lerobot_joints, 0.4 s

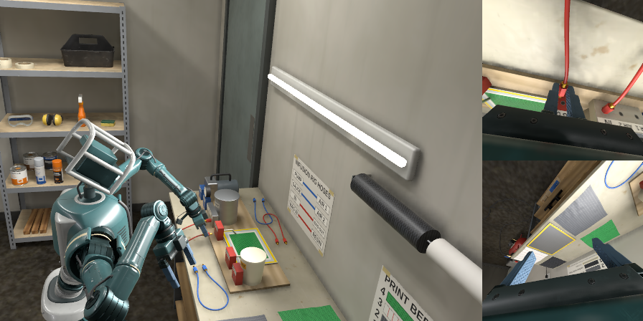R joints 156 79 -111 137 -78 112 -94, 306 -344 327, 39 -27 -88, 56 83 0, 110. L joints 104 55 -123 110 66 -55 65, 508 269 53, 42 1 -91, -1 100 1, 15. Torso joints 388. Base. Camera 133 -1362 1137, 28 88 -39, 96 -28 7
{"right_j1.pos": 156.4, "right_j2.pos": 78.6, "right_j3.pos": -110.8, "right_j4.pos": 136.6, "right_j5.pos": -78.0, "right_j6.pos": 111.6, "right_j7.pos": -93.5, "right_grip.pos": 100, "left_j1.pos": 103.8, "left_j2.pos": 55.3, "left_j3.pos": -122.8, "left_j4.pos": 110.1, "left_j5.pos": 65.8, "left_j6.pos": -54.8, "left_j7.pos": 65.3, "left_grip.pos": 14, "t1.pos": 387.6, "forward.pos": 0.0, "left.pos": 0.0, "turn_left.pos": 0.0}

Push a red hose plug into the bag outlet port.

{"right_j1.pos": 156.4, "right_j2.pos": 78.5, "right_j3.pos": -110.8, "right_j4.pos": 136.6, "right_j5.pos": -78.0, "right_j6.pos": 111.6, "right_j7.pos": -93.5, "right_grip.pos": 100, "left_j1.pos": 103.9, "left_j2.pos": 55.6, "left_j3.pos": -122.6, "left_j4.pos": 108.1, "left_j5.pos": 67.2, "left_j6.pos": -54.2, "left_j7.pos": 62.7, "left_grip.pos": 0, "t1.pos": 387.3, "forward.pos": 0.0, "left.pos": 0.0, "turn_left.pos": 0.0}
